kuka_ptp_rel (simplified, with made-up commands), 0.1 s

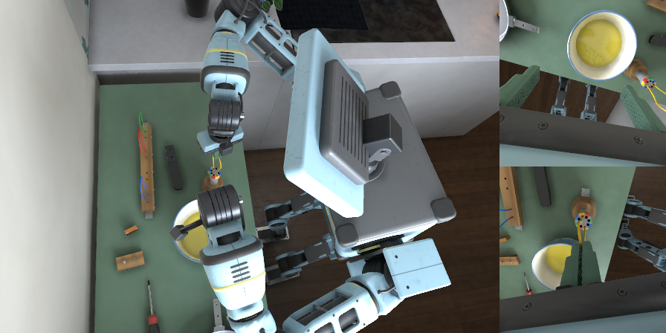R joints 141 45 -103 126 -69 85 -27, 371 -170 1087, 2 1 -100, -97 -25 -2, 2. L joints 117 19 -69 101 -80 111 -96, 428 57 1142, 0 0 -100, 0 -100 0, 110. Torso joints 450. Base. Camera 503 242 1987, -22 -36 -91, -96 22 14

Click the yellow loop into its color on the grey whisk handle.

R: PTP_REL {A1 0.03, A2 -0.13, A3 -0.02, A4 0.01, A5 0.06, A6 0.17, A7 0.10}
R: GRIP(29.1)
